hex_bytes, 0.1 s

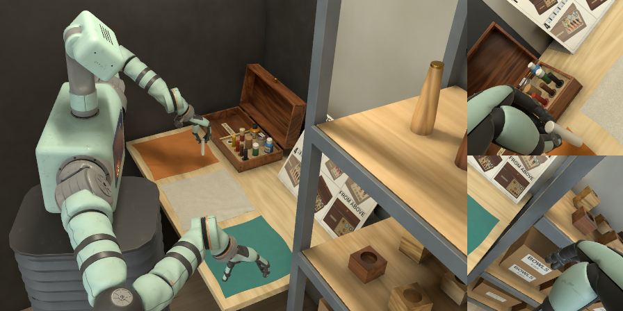R 32 1016 894, 0 100 0, 97 0 23, 81, tips 13 -10 103, 18 89 104, 3 90 105. L -109 1091 1595, 0 100 0, -95 0 -31, 5, tips 13 -30 104, 18 -51 105, 3 -44 105. Base. Camera 1218, 0 59 81, 100 0 0

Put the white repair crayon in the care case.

80080080080080080000080080080080080080080080080076875C7FB800800800FFF800800800800800800800800800800800800
